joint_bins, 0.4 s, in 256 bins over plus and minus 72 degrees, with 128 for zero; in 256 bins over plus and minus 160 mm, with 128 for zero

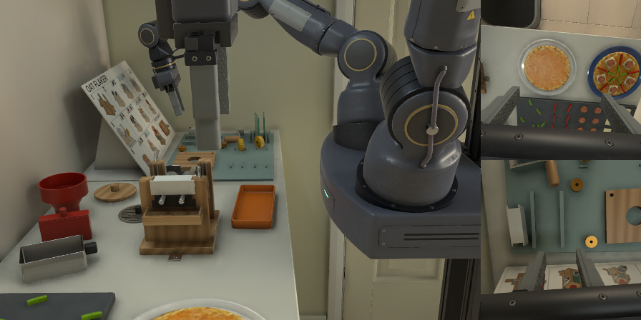R joints 26 55 5 45 -28 86 -20, 540 -479 957, -24 0 -97, -4 100 1, 40. L joints -4 -1 -30 90 -18 82 -25, 338 450 1180, 0 0 -100, 0 100 0, 110. Torso joints 578. Base. Camera 288 909 1304, 5 -94 -34, -100 -4 -4

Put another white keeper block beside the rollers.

138 150 126 88 128 140 108 93 128 128 128 128 128 128 128 255 128 128 128 128
